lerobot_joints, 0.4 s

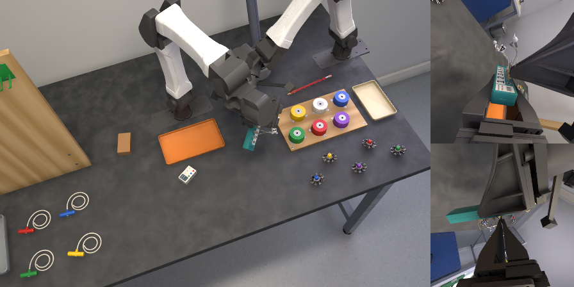R joints 21 -6 104 63 57 -15, 285 -125 968, 6 60 -80, -67 61 41, 4. L joints 81 21 117 -19 133 -101, 280 -145 933, 77 -52 -36, -4 -61 79, 29. Camera 802 -421 1863, -48 14 -87, 38 92 -6
{"right_j1.pos": 20.9, "right_j2.pos": -6.5, "right_j3.pos": 104.3, "right_j4.pos": 63.4, "right_j5.pos": 57.2, "right_j6.pos": -14.7, "right_grip.pos": 5, "left_j1.pos": 81.0, "left_j2.pos": 21.0, "left_j3.pos": 117.2, "left_j4.pos": -18.6, "left_j5.pos": 133.0, "left_j6.pos": -100.9, "left_grip.pos": 39}

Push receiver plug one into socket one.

{"right_j1.pos": 21.0, "right_j2.pos": -6.3, "right_j3.pos": 104.5, "right_j4.pos": 63.6, "right_j5.pos": 57.2, "right_j6.pos": -14.7, "right_grip.pos": 0, "left_j1.pos": 81.0, "left_j2.pos": 21.0, "left_j3.pos": 116.6, "left_j4.pos": -18.9, "left_j5.pos": 133.0, "left_j6.pos": -100.9, "left_grip.pos": 25}
